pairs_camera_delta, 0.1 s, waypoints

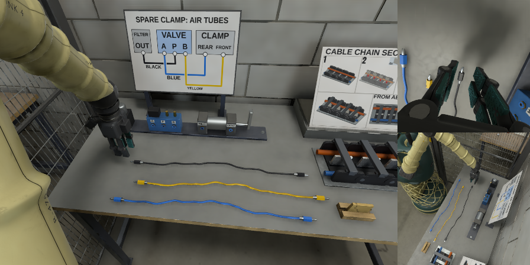R -266 54 759, 2 71 71, 19 -70 69, 33. Camera 651, -3 -71 -70

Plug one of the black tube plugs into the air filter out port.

position x=+33 y=+23 z=+17 rotation rx=+0.2 ry=-0.2 rz=+0.3 grip=-1
